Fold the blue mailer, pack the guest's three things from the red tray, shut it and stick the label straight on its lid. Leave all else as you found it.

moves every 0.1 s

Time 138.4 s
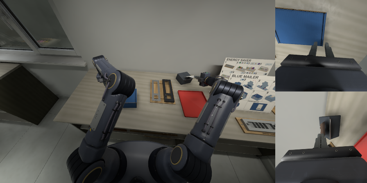C550 R632639416483547587513588455000e594574314 L439634379500600500400500500026e480561314 E500550

Re517501486
Re516502487
Re516504487
Re515505487
Re514506488
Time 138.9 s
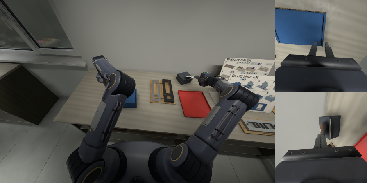C550 R632639416483547587513588455000e603575307 L439634379500600500400500500026e480561315 E500550

Re514507488
Re514508489
Re513509490
R498498498e512508490
R483491493e507493484
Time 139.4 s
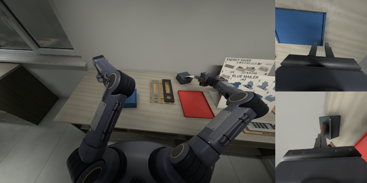C550 R632639416483547587513588455000e610578301 L439634380500600500400500500026e480561315 E500550

R463483486
R449481481501501500500
R445487480
R446494482501502500500
R444498483501502500500
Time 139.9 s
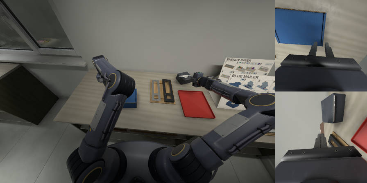C550 R609632408485546588512589456000e610567289 L439634380500600500400500500026e480561315 E500550

R443500482501503500500
R444499482501503500500e528536482
R446497482502502501500e521536492
R443495483502502501500e513532502
R445496483502503500500e507529510
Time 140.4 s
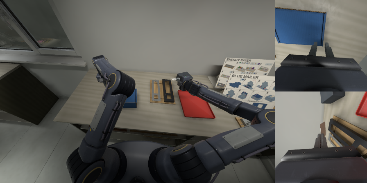C550 R583633401488544589510590457000e621581281 L439634380500600500400500500026e480561315 E500550

R443497483502503500500
R443498483502503500500
R444498483502503500500
R446499483501503500500
R445498482501503501500
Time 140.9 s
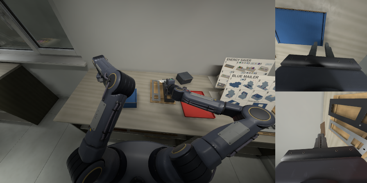C550 R553631392494541591507591459000e619591294 L439634380500600500400500500026e480561315 E500550

R443499482501502500500e474512544
R445499483502502500500
R444499483502503500500
R445498482502503500500
R446499482501503500500e450507543
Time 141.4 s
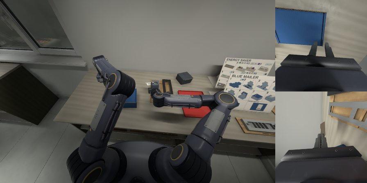C550 R524631383498538592505592462000e601595317 L439635380500600500400500500026e480561315 E500550

R445499482501503500500e443509541
R446499483501503500500e437493534
R445498483501503500500e431475526
R446498482502503500500e428467517
R444498482502503500500e425467510
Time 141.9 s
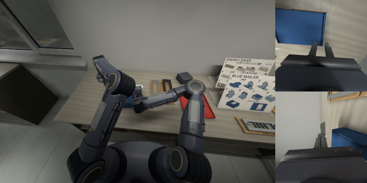C550 R496631375502536593502593464000e568589333 L439634379500600500400500500026e480561314 E500550

R445498482501503500500e425469501
R445499482501503500500e426471494
R456509484e437481490
R467520488501501500500e451496493
R482519493e472505498
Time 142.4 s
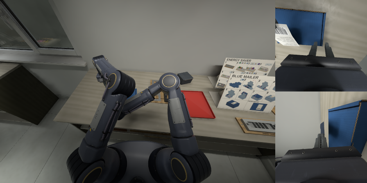C550 R472634367507534594501594466000e534578332 L439634380500600500400500500026e481561315 E500550

R493509497
hold
hold
hold
hold
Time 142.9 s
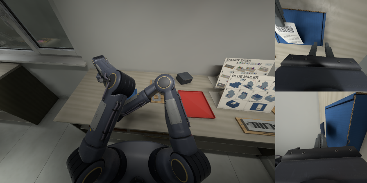C550 R470637367507534594501594466000e532579331 L439635380500600500400500500026e481561315 E500550

hold
R501499500
hold
hold
hold
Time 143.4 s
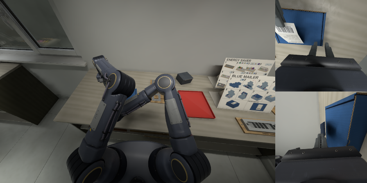C550 R471637367507534594501594466000e532579332 L439635380500600500400500500026e481561315 E500550

R501507496e495499498
R501515493e489498496 L504500499
R501518493e488502498 L520506502
R501516493 L538512505
R501516493 L549516507
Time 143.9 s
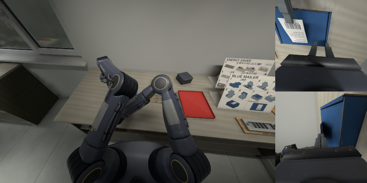C550 R471644365507534594501594466000e528580331 L447637381500600500400500500026e485563314 E500550

R501516493e490506499 L548516507
R500516494e487501496 L549517506
R500515494e488502497 L545518506
R500510496 L533522504
R500503498500500500510 L516527502
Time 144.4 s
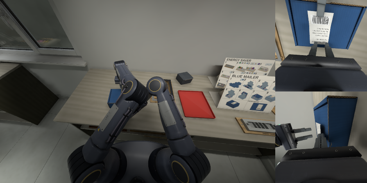C550 R471651362507534594501594466000e522582330 L469647384500600500400500500026e495571312 E500550

L505523500
R500497499500500501512 L501516499e497503504
R500496499 L500507499
R500496498500500500500
L500504499500499500500
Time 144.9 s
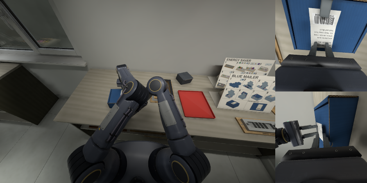C550 R471650363507533594500594467012e523581330 L470653385500600500400500500026e495572313 E500550

R500499495
R501495485e500503501
R501491473500500500488e501506503
R500494465499500500500e496512503
R500503467498500500500e492513502
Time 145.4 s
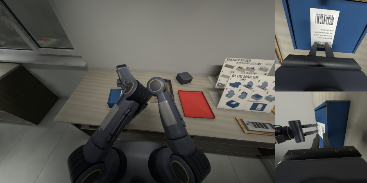C550 R471648354506534594500594466007e522583331 L470653385500600501400500499026e495572313 E500550

R500519479e485514499
R500529494e483512497
R500526506e489508498
R500514512e494500497 L500504497
R500505510 L500504486
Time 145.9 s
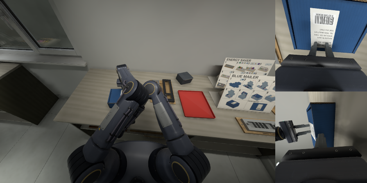C550 R471658351507535593500594465000e516588330 L470653385500600501400500499026e495572313 E500550

L500505474
L500505466
L500505463
L500505463
R501499502 L500505463
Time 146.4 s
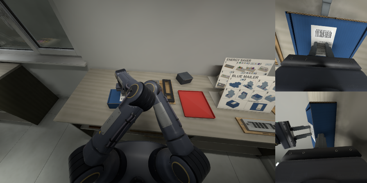C550 R470659351506536593500593464000e516587330 L471654372500600503400500499026e500566303 E500550

L500505462
R501499501 L499503466497500500503
R504498497e499496498 L495491476
R508497494500501500510e498491496 L487476490497500500517
R517489490497500500506e506474493 L473468504
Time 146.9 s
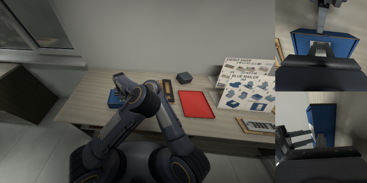C550 R472658351506535593500593465000e516585329 L469652360500600501400500499030e501560295 E500550

R526481489494500500526e519463493 L459469509499500500519
R526476490491500500500e531462495 L452472511
R520475492490501500540e535469496 L450472512500500500514
R514475494490500500540 L451473512
R512477495492500499540 L454474510
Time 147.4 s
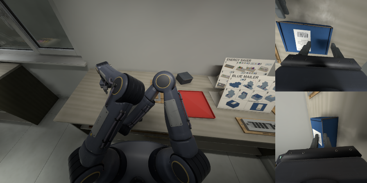C550 R483647346506549587500587451024e530568326 L445635366500600500400500499070e487554304 E500550

R507486496495500499500 L471483506
L489493502
hold
R501499500
hold
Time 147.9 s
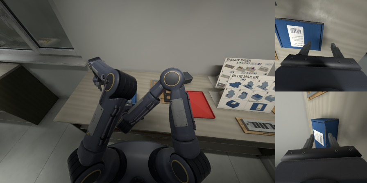C550 R484644345507553585501585447050e534565324 L438631368500600500400500499070e482553306 E500550

hold
L501499499
L502499499
hold
hold
hold
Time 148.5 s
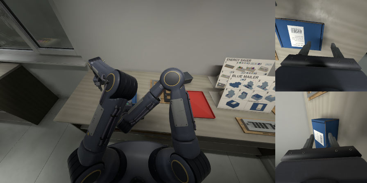C550 R485644345507552585501585447050e534564324 L438631368500600500400500499070e483553306 E500550

hold
hold
hold
hold
hold
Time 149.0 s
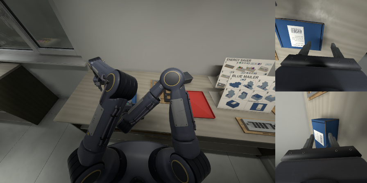C550 R485644345507552585501585447050e534565324 L438631368500600500400500499070e483553306 E500550

hold
hold
hold
hold
hold
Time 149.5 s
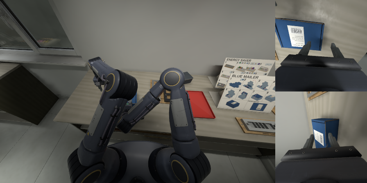C550 R485644345507552585501585447050e534565324 L438631368500600500400500499070e483553306 E500550

done
